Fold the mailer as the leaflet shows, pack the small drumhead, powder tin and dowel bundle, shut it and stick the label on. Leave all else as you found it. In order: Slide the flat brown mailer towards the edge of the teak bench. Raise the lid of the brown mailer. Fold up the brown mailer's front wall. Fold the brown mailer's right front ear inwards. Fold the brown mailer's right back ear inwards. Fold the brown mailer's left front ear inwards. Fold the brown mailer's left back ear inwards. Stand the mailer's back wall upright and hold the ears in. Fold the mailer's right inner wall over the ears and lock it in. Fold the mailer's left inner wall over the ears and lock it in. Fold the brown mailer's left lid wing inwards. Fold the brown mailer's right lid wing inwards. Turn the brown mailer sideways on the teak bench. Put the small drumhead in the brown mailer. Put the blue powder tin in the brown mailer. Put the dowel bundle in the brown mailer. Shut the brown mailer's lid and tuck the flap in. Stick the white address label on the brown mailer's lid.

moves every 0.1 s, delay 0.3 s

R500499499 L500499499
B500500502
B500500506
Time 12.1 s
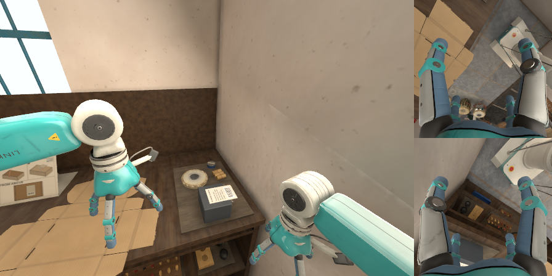C525 R549606303500600500400500491126t500427623i572500623m500572623r428500623e581552238 L454573311500600500600500510126t500573623i573500623m500427623r427500623e399521264 E495525

B501500513
B501500521
B501501528
R499498499 B502502533
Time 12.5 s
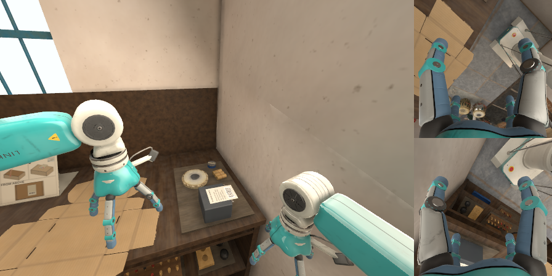C525 R549606303500600499400500491126t500427623i572500623m500572623r428500623e581552238 L454573311500600500600500510126t500573623i573500623m500427623r427500623e399521264 E495525

B502503538
L499499501 B502504543
R500499501 B503505549
B503506553
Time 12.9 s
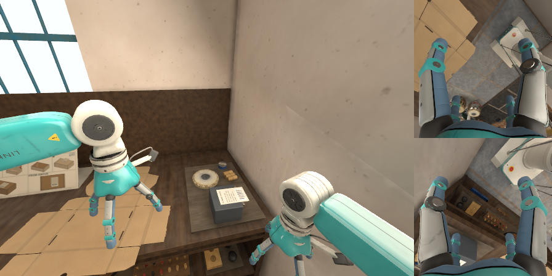C525 R549606303500600500400500491126t500427623i572500623m500572623r428500623e581552239 L454573311500600500600500510126t500573623i573500623m500427623r427500623e399521264 E495525

B503508556
B503509561
R499499500 L499499499 B504511564
B504513567
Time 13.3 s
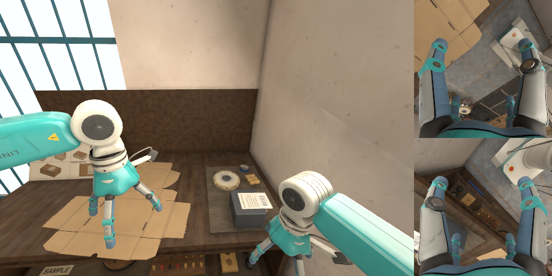C525 R549606303500600500400500491126t500427623i572500623m500572623r428500623e581552239 L453573311500600500600500510126t500573623i573500623m500427623r427500623e399521264 E495525

B504515569
B505517572
L500499500 B506520576
B506522575
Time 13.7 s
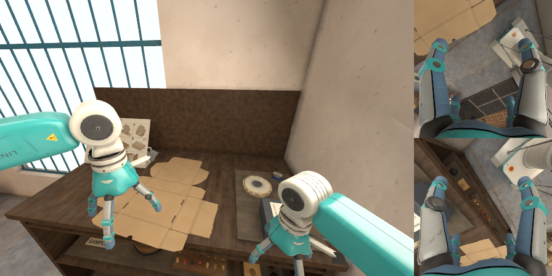C525 R548606303500600500400500491126t500427623i572500623m500572623r428500623e581552237 L453573311500600500600500510126t500573623i573500623m500427623r427500623e400521266 E495525

B507524575
B509526580
B510529575
B510530569
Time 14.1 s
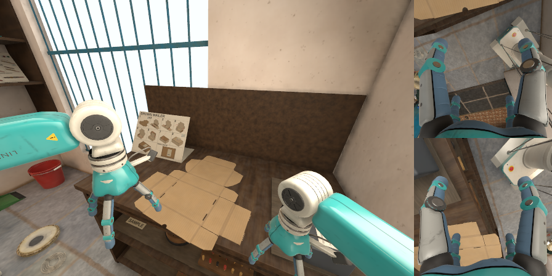C525 R549606303500600499400500491126t500427623i572500623m500572623r428500623e581552236 L453573311500600500600500510126t500573623i573500623m500427623r427500623e400521266 E495525

R500499500 B509532567
B509535563
B508537560
B507539560
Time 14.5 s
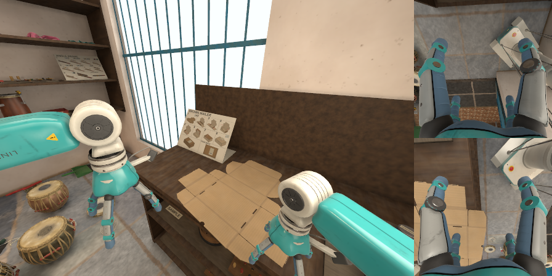C525 R548606303500600500400500491126t500427623i572500623m500572623r428500623e581552235 L453573311500600500600500510126t500573623i573500623m500427623r427500623e400521266 E495525

B507541559
B506544555
B506546551
B505548548
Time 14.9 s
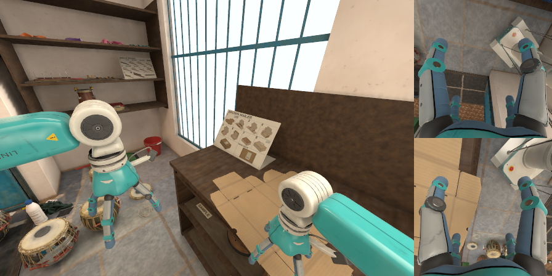C525 R548606303500600500400500491126t500427623i572500623m500572623r428500623e580552239 L453573311500600500600500510126t500573623i573500623m500427623r427500623e399521264 E495525

B505550544
B504552539
B503554534
B502556529
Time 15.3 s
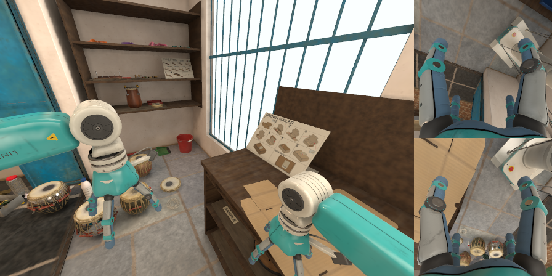C525 R548606303500600500400500491126t500427623i572500623m500572623r428500623e580552239 L453573311500600500600500510126t500573623i573500623m500427623r427500623e399521264 E495525

B502557523
B501559517
B499560511
R500499499 B499562505
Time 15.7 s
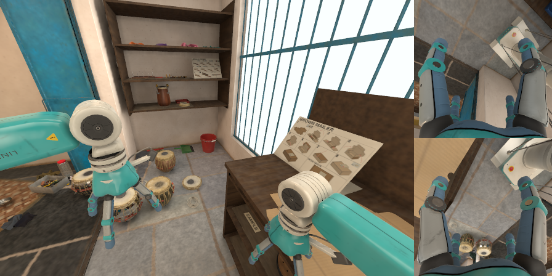C525 R548606303500600500400500491126t500427623i572500623m500572623r428500623e580552239 L453573311500600500600500510126t500573623i573500623m500427623r427500623e399521264 E495525

L501498499 B498562503
B497563496
B496564490
B498563495
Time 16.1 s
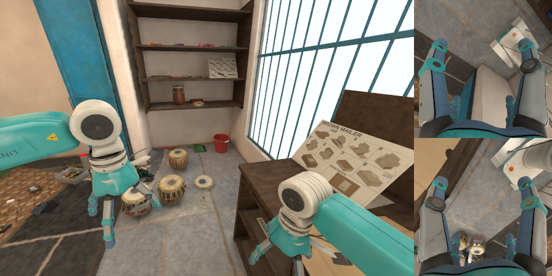C525 R548606303500600500400500491126t500427623i572500623m500572623r428500623e580552239 L453573311500600500600500510126t500573623i573500623m500427623r427500623e399521263 E495525

B504563500
B515563489
B525562481
L501501505 B534561479
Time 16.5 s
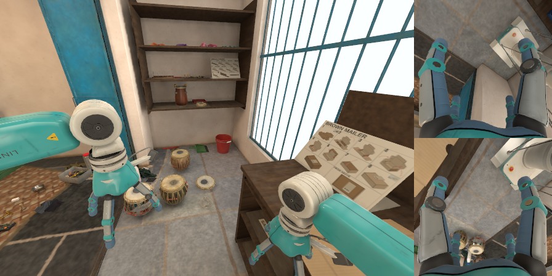C525 R548606303500600500400500491126t500427623i572500623m500572623r428500623e580552238 L453572311500600501600500510126t500573623i573500623m500427623r427500623e399521265 E495525

R501499501 B542561478
B550560478
B555559478
B560557478
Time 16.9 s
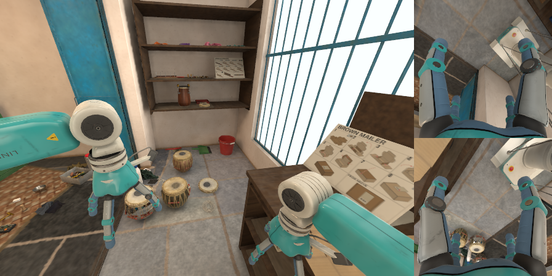C525 R548606303500600500400500491126t500427623i572500623m500572623r428500623e580552238 L453573311500600500600500510126t500573623i573500623m500427623r427500623e399521263 E495525

B563556478
B564555477
R500499499 B564554477
B563553477
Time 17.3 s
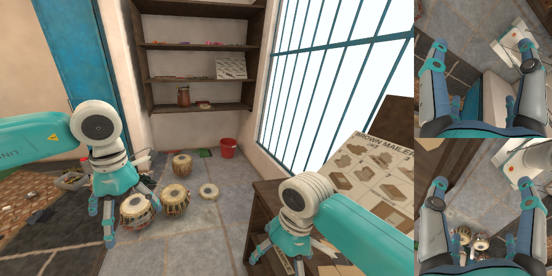C525 R548606303500600500400500491126t500427623i572500623m500572623r428500623e581552235 L453573311500600500600500510126t500573623i573500623m500427623r427500623e399521260 E495525

B560552477
B555551477
B548550477
B541549477
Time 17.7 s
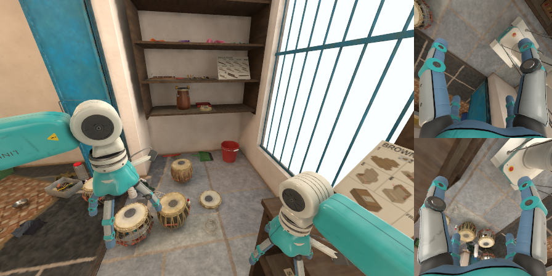C525 R549606302500600499400500491126t500427623i572500623m500572623r428500623e581552238 L453573311500600500600500510126t500573623i573500623m500427623r427500623e399521263 E495525

B533549476
L501498498 B523548476
B513548476
hold
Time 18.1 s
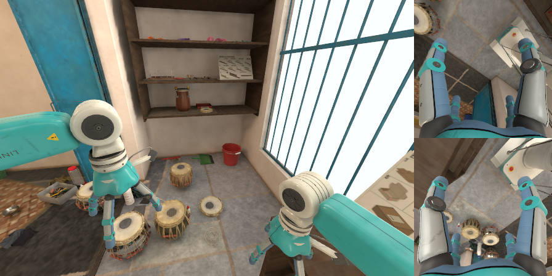C525 R549606302500600499400500491126t500427623i572500623m500572623r428500623e581552238 L453573311500600500600500510126t500573623i573500623m500427623r427500623e399521263 E495525

B497548473
R502499497 B494547481
B494544498
B495544489
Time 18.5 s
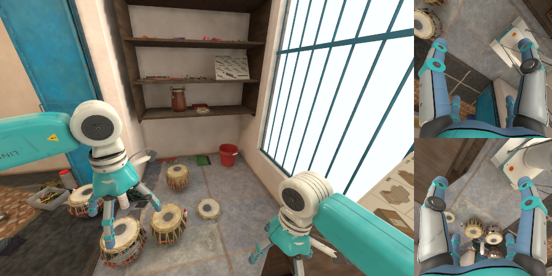C525 R549606302500600499400500491126t500427623i572500623m500572623r428500623e580552240 L453573311500600500600500510126t500573623i573500623m500427623r427500623e398521261 E495525

B495544474
B494544461
B493542462
B492539465
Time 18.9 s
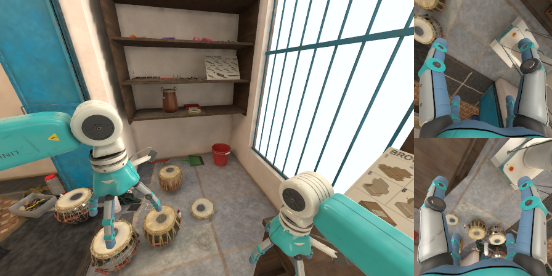C525 R549606303500600499400500491126t500427623i572500623m500572623r428500623e581552238 L453573311500600500600500510126t500573623i573500623m500427623r427500623e399521263 E495525

B493538458
R501499500 B493537451
L501499500 B493535446
B493532444
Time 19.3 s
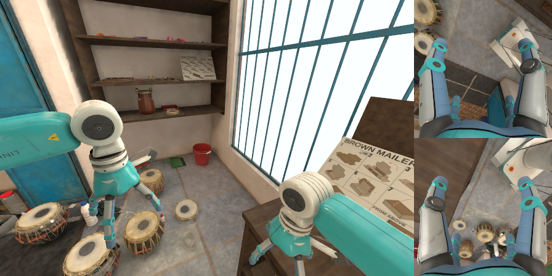C525 R549606303500600500400500491126t500427623i572500623m500572623r428500623e580552240 L453573311500600500600500510126t500573623i573500623m500427623r427500623e398521262 E495525

L500499500 B494530442
B494528434
L501499500 B494527427
R501499499 B494524426
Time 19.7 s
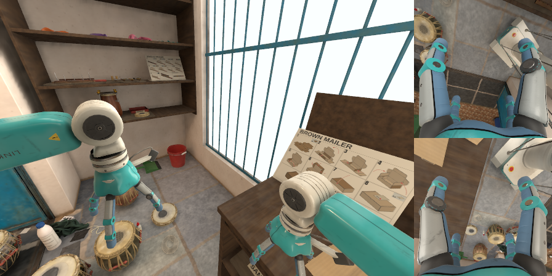C525 R549606303500600500400500491126t500427623i572500623m500572623r428500623e581552239 L453573311500600500600500510126t500573623i573500623m500427623r427500623e399521264 E495525

B495521427
R500499500 B496518425
L500499501 B497516418
B497515414
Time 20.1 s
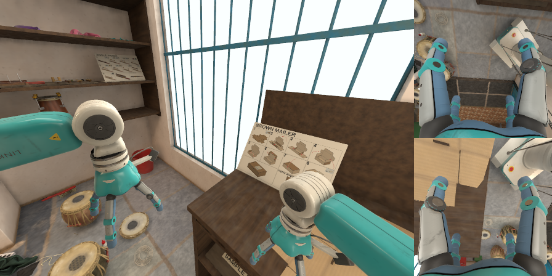C525 R549606303500600500400500491126t500427623i572500623m500572623r428500623e580552241 L454573311500600500600500510126t500573623i573500623m500427623r427500623e398521262 E495525

B497512414
R500499499 L500499499 B498509417
B499506418
B499505415
